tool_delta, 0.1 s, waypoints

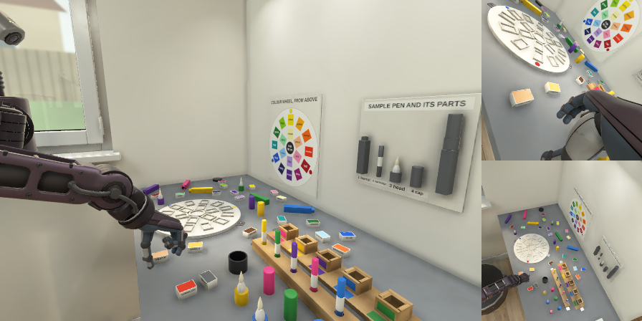R -164 291 458, 3 100 -3, 62 0 79, 48, tips 13 9 105, 20 69 105, 5 70 105, -9 34 55, -18 33 50. Base. Camera 349, 0 19 98, 100 1 0

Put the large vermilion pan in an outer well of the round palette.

R490500500499497479491t500505500i500495500m500495500r500500500l501500499
